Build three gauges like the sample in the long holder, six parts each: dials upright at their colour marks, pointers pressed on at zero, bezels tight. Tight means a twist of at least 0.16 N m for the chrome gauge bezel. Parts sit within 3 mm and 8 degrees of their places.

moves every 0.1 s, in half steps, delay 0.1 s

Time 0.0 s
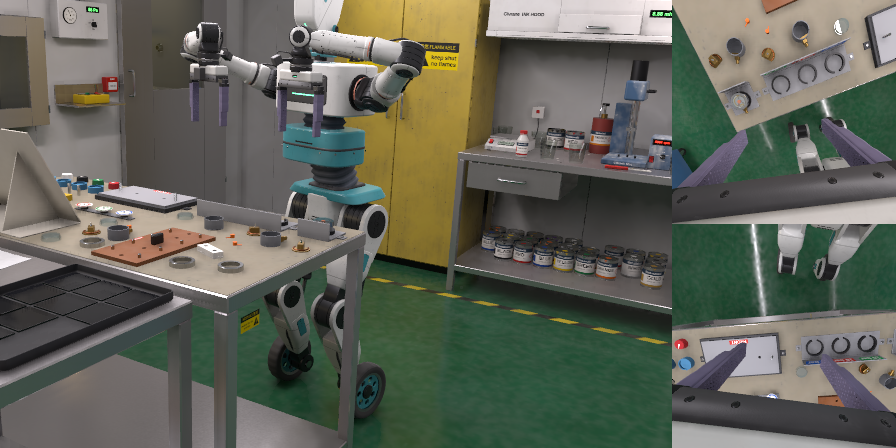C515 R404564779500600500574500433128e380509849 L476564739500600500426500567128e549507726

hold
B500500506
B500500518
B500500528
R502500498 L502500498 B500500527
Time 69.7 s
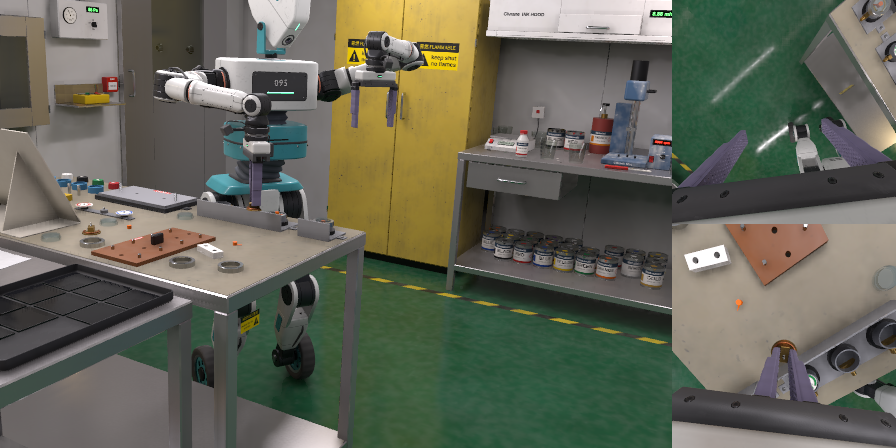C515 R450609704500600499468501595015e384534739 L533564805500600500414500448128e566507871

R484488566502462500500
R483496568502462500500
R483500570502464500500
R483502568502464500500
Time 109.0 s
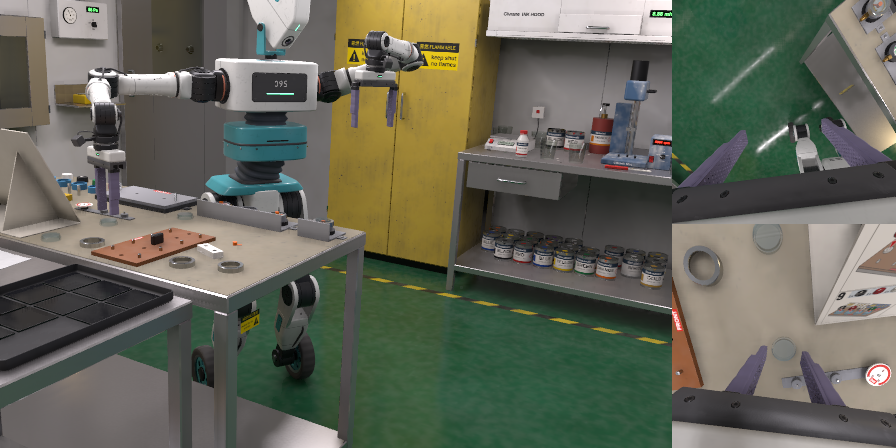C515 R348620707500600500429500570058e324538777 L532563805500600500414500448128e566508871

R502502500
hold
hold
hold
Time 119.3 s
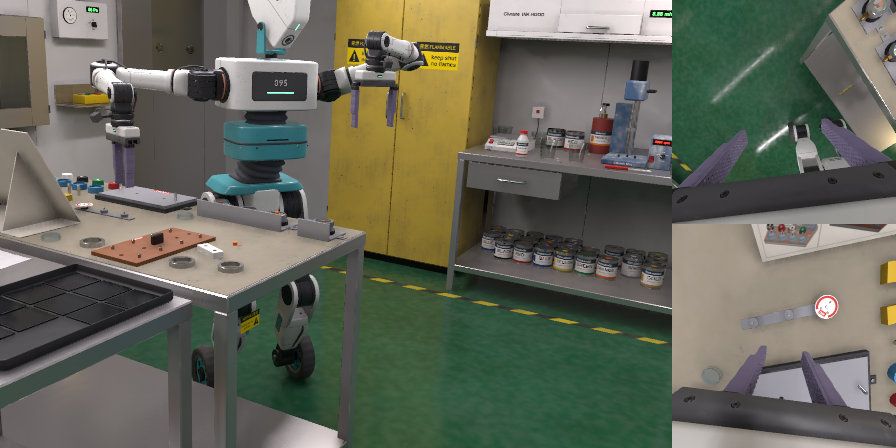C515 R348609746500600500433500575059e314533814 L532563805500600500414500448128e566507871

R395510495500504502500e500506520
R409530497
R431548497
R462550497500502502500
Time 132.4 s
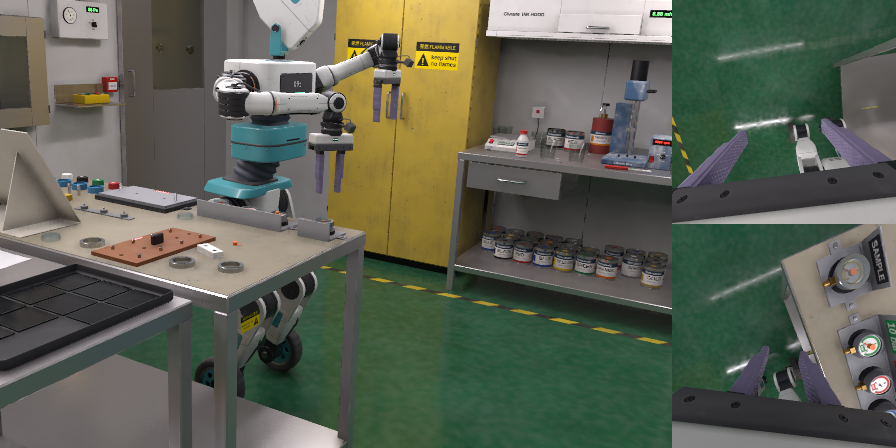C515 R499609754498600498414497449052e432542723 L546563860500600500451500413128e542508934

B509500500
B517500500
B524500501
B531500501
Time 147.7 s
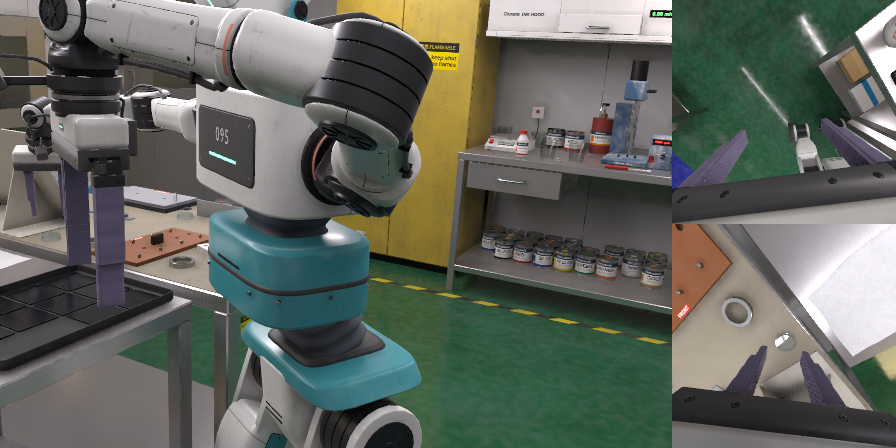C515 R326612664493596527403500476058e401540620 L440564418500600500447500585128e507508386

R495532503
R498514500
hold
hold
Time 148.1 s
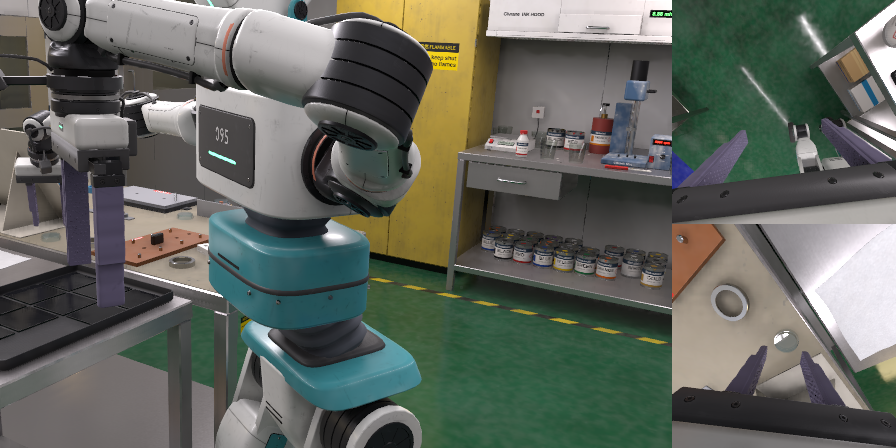C515 R325619667492595529404500473058e399542618 L440564418500600500447500585128e507508386

R498512498
R496524497
R496530497
R498526498
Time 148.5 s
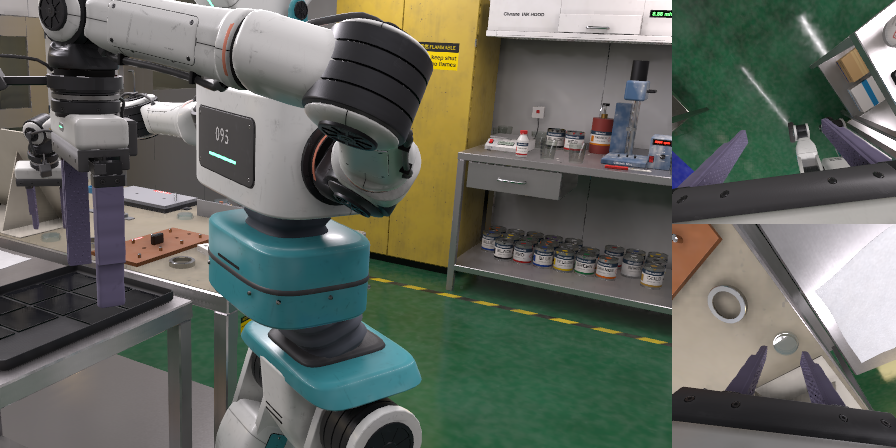C515 R325621666492595529404500473058e398543617 L440564418500600500447500585128e507508386

R500516498
R500508500
hold
hold
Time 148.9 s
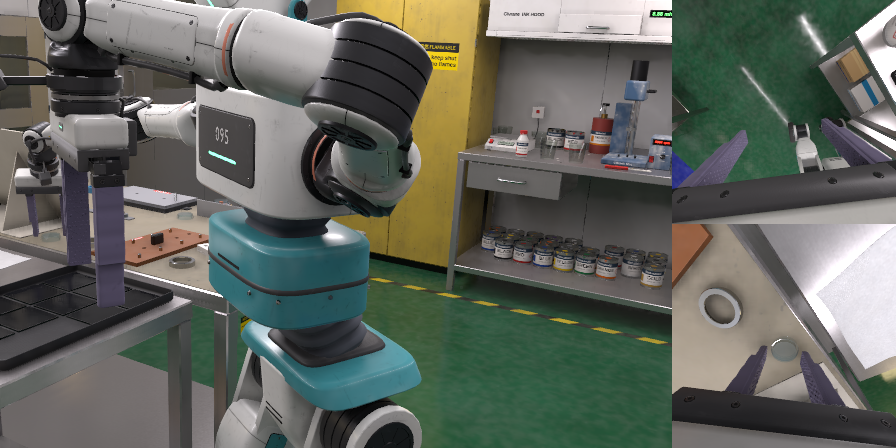C515 R325625666492595529404500473058e397544616 L440564418500600500447500585128e507508386

hold
R500500500500500500480
hold
hold
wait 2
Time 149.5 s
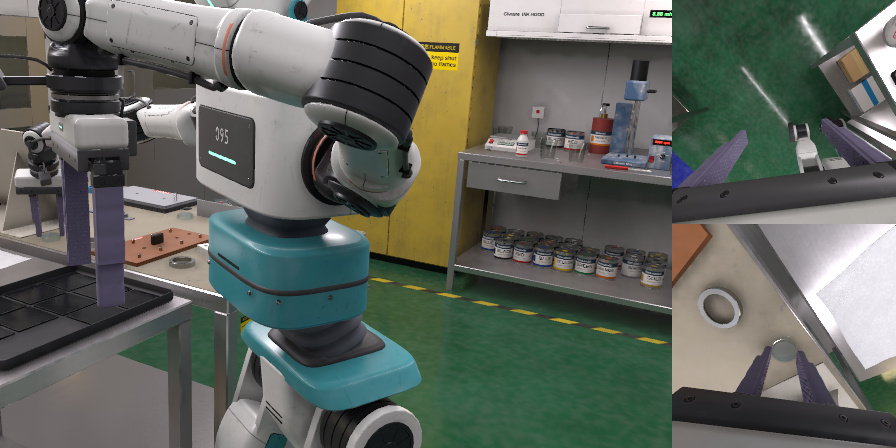C515 R325625666492595529404500473042e397544616 L440564418500600500447500585128e507508386

hold
R500500498500500500493
hold
R500500500500500500504
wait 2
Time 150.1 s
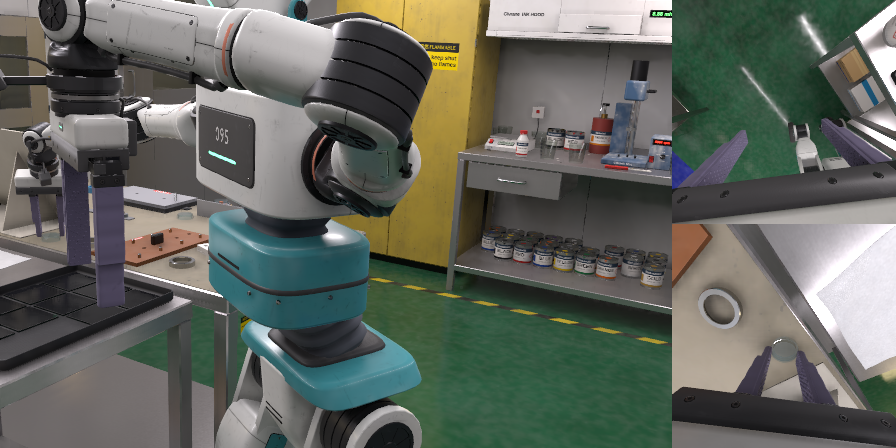C515 R325625666492595529404500473042e397544616 L440564418500600500447500585128e507508386

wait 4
R500482500
R500462500
R500436500
R505422497
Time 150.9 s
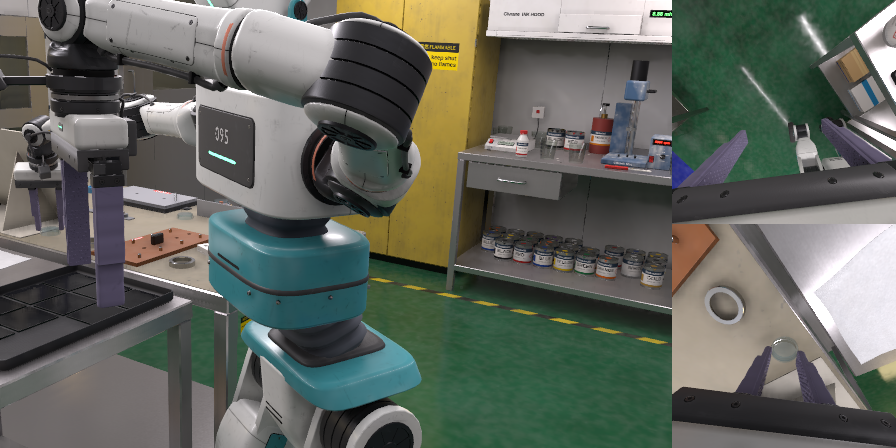C515 R325620666492595529404500473042e398543617 L440564418500600500447500585128e507508386

R520432479
R538450460
R553472445
R563492434e576492542 Le500500500
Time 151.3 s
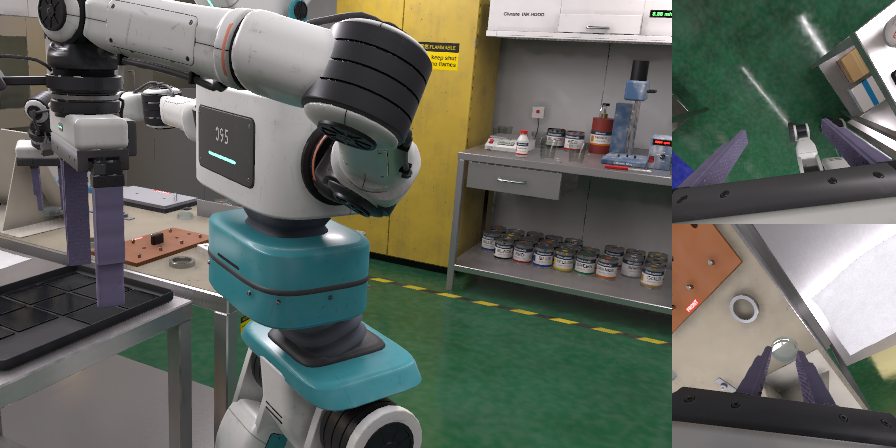C515 R330606660491595530404499473042e408538625 L440564418500600500447500585128e507508386

R566500429e569498533
R566502427496498497500
R568502429
R565504433
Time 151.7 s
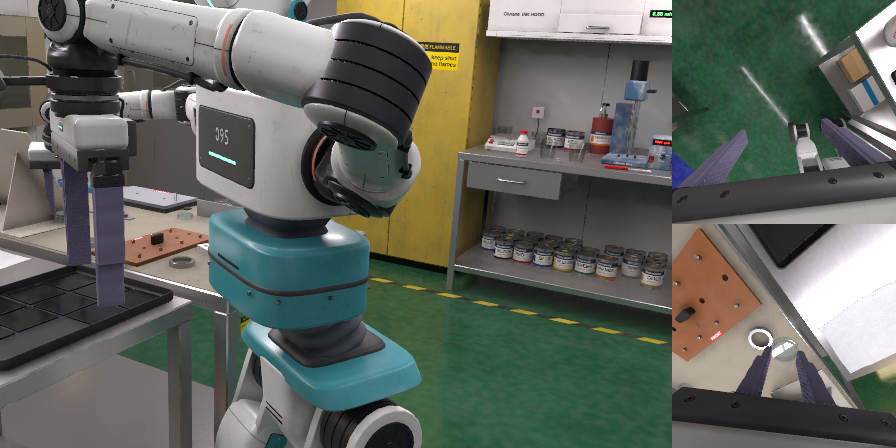C515 R344605645491595529404499472042e423536632 L440564418500600500447500585128e507508386

R551504446
R536502462e523500506
R520502477e513508505
Re504504501
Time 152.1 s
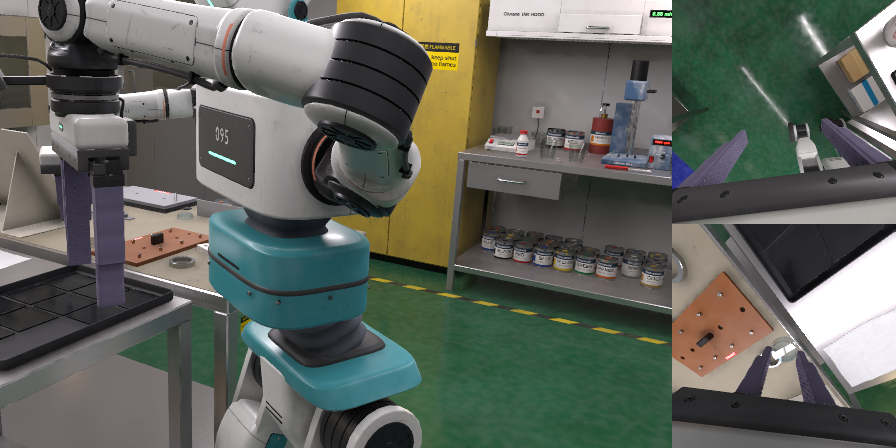C515 R354606635491595529404500472042e432535635 L440564418500600500447500585128e507508386

hold
hold
hold
B496500507
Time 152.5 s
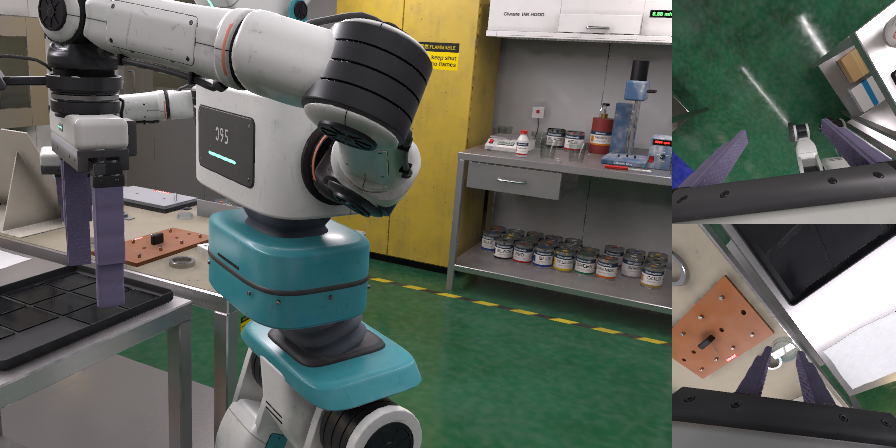C515 R354606634492596528404500472042e432535635 L440564418500600500447500585128e507508386

B490500519
B483499534
R500498498 B477499547
L504500501 B471499557
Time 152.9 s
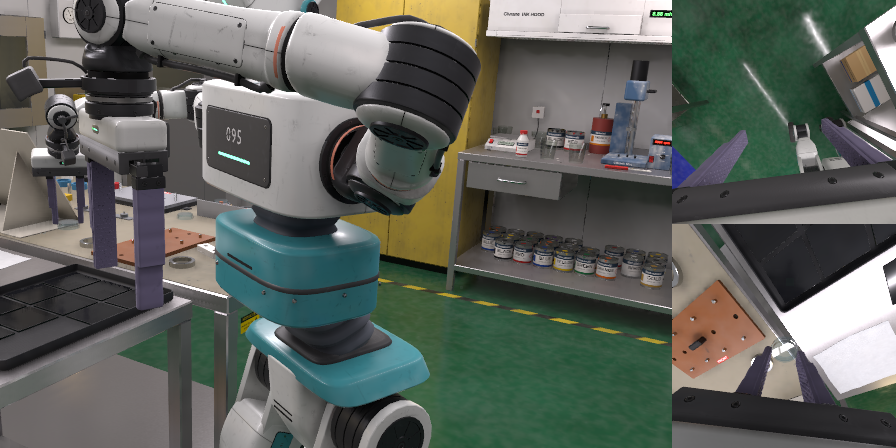C515 R351606628490596528406500467042e429535634 L449564417500600500443500582128e517508389

B467498565
B465498570
R500500500 L500498500 B464498572
B465498570
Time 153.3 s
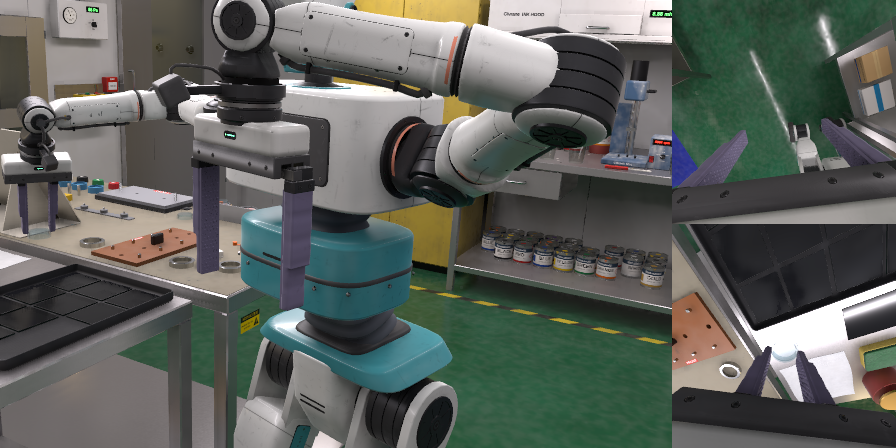C515 R343606607485596526414500449042e418535627 L480564419500600500428500569128e553508404

R498500498500498502500 B467497566
R498502500 B471498558
R500502502500500500500 B476499548
B483499536
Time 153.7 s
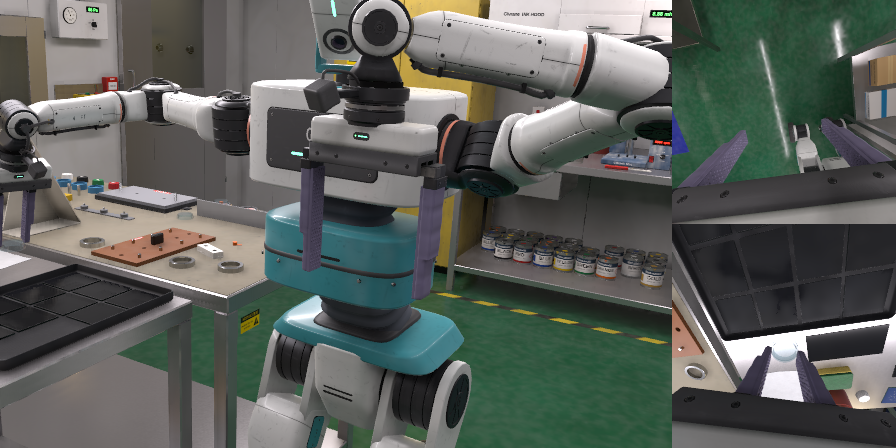C515 R339606582479595522427500431042e408535619 L514563429500600500414500552128e585508428

R500500500 B490499523
R498502502 L496500499 B496500509
R499502504 B496500500
B491500498
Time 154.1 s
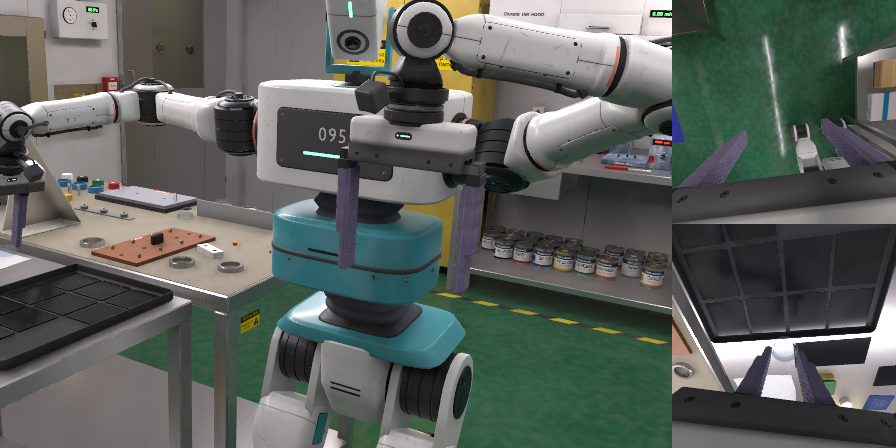C515 R338606576478595521431500427042e405535615 L522564432500600500412500547128e596508438

L500500502 B484500500
B478500501
B472500500
B466500500
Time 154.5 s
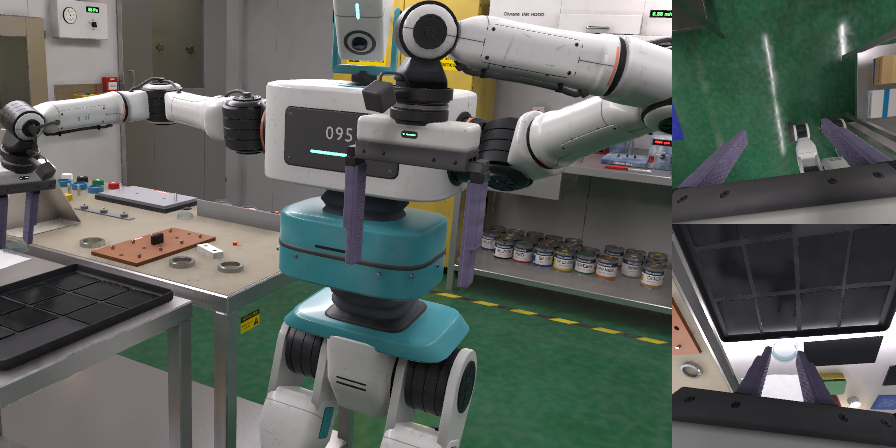C515 R342606583478595521431500427042e408535622 L525564439500600500412500547128e598508443

B460500500
B455500500
B451500500
B447500500
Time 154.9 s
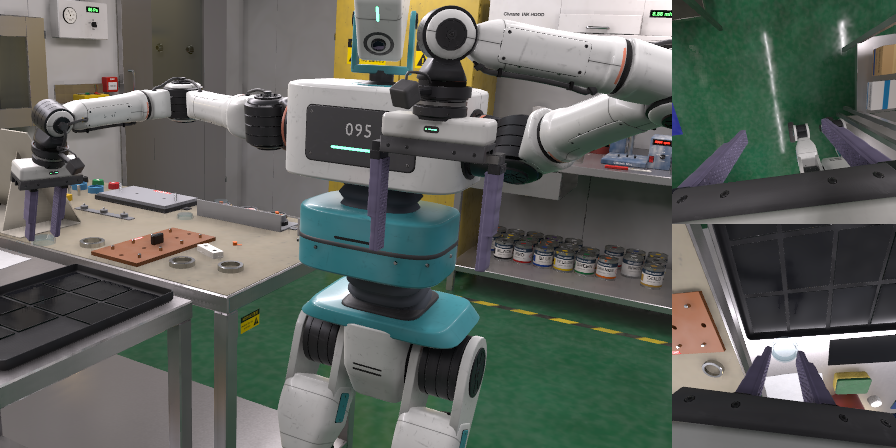C515 R351606599478595521431500427042e416535637 L533564455500600500412500547128e606508458

B443500500
B439500500
B436500500
B433500500
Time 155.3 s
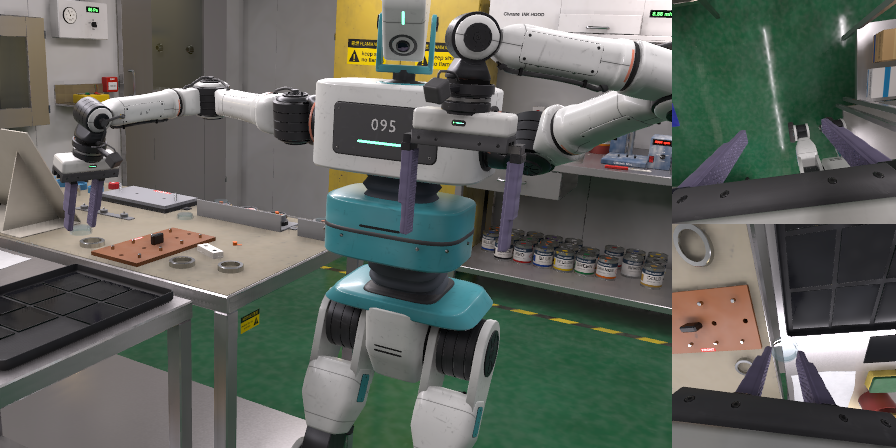C515 R363606622478595521431500427042e428535659 L545564478500600500412500547128e618508480

B431500500
B429500500
B428500500
B428500500
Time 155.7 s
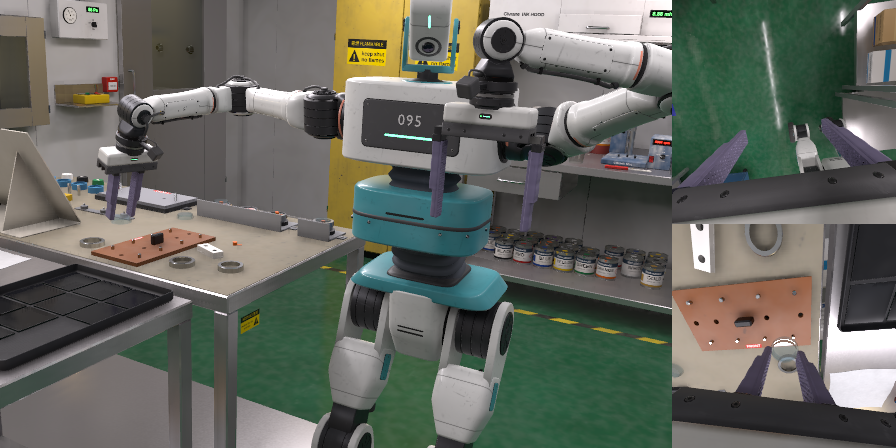C515 R377606649478595521431500427042e442535685 L560564505500600500412500547128e632508507

B428500500
B428500500
B429500500
B431500500
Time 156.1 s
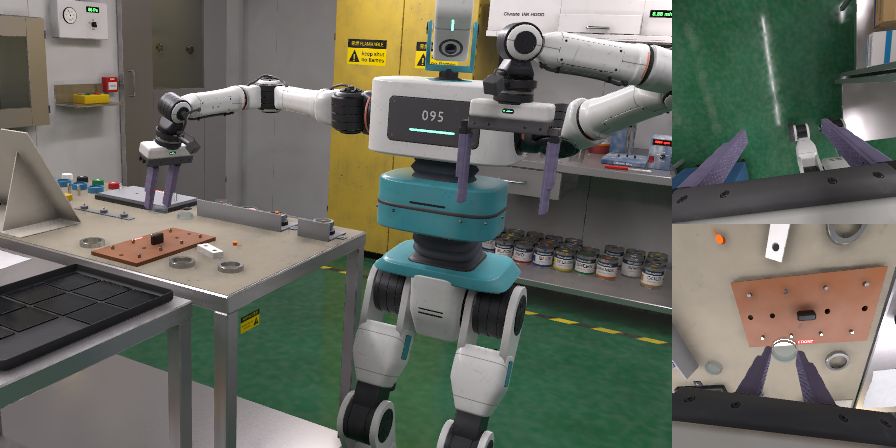C515 R392606677478595520431500427042e458535714 L575564533500600500412500547128e647508535

B434500500
B436500500
B439500500
B443500500
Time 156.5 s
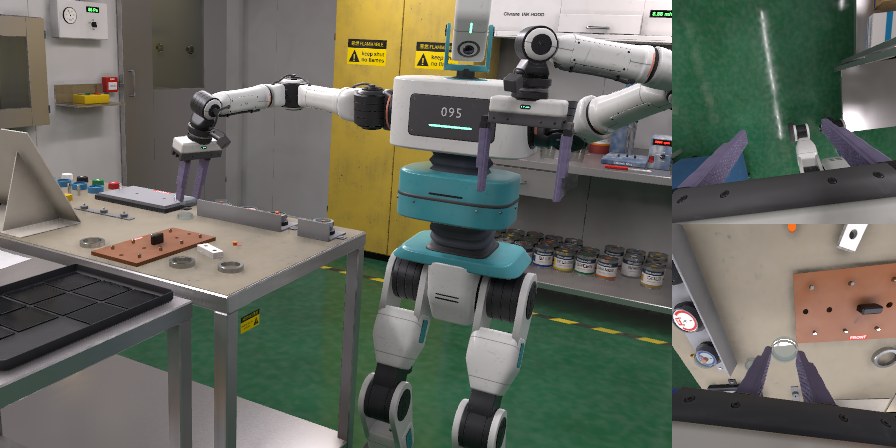C515 R406606703478595520431500427042e471535740 L589564559500600500412500547128e661508561

B447500500
B451500500
B456500500
B462500500
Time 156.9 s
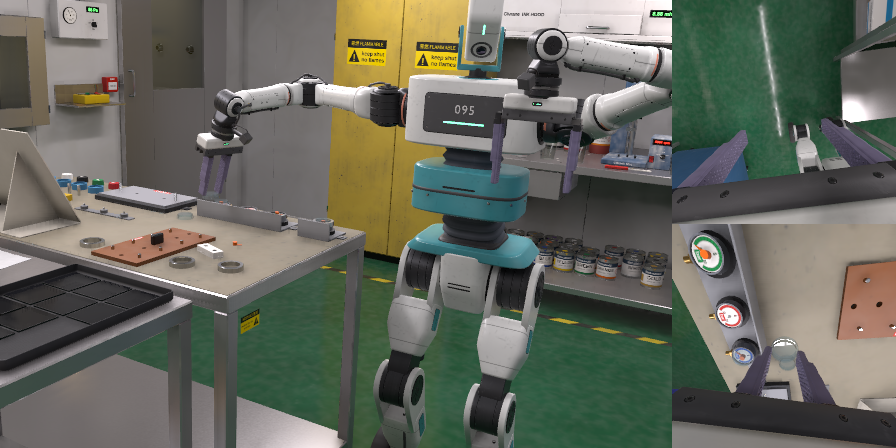C515 R417606723478595520431500427042e483535761 L599564579500600500412500547128e672508582

B467500500
B472500500
B478500500
B485500500
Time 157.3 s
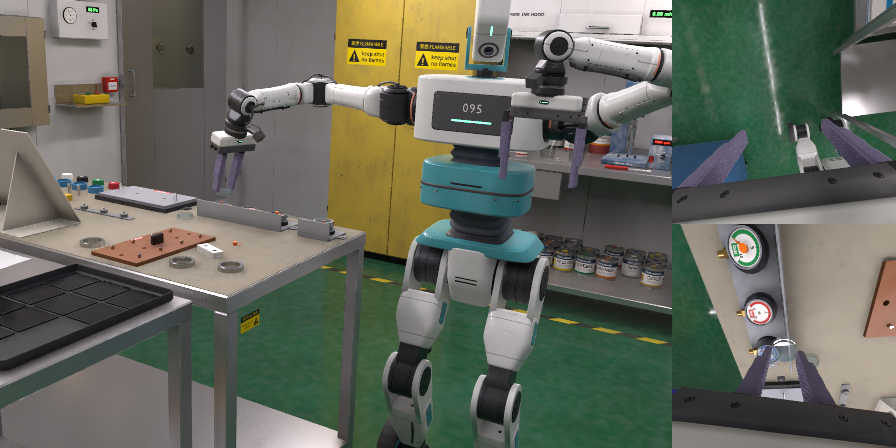C515 R423606734478595520431500427042e490535774 L605564590500600500412500547128e679508596

B491500500
hold
hold
hold
